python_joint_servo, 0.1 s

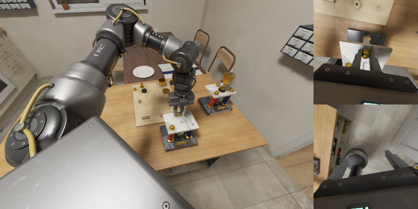R joints 127 40 -129 101 -72 25 146, 527 -352 265, 0 0 -100, 0 -100 0, 110. L joints 107 33 -113 115 -67 13 38, 463 212 160, -8 -9 -99, 75 -67 0, 22. Torso joints 763. Base. Head 41 48. Camera 110 52 638, 51 44 -74, 65 -76 0
right.servo_j([2.212, 0.690, -2.244, 1.756, -1.253, 0.429, 2.540])
right.gripper.move(0.110)
left.servo_j([1.863, 0.584, -1.977, 1.999, -1.172, 0.223, 0.671])
left.gripper.move(0.022)
torso.move(0.763)
base.move(0.000, 0.000, 0.000)
head.move(0.711, 0.834)

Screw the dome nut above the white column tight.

left.servo_j([1.894, 0.514, -2.032, 1.964, -1.180, 0.266, 0.103])
left.gripper.move(0.017)
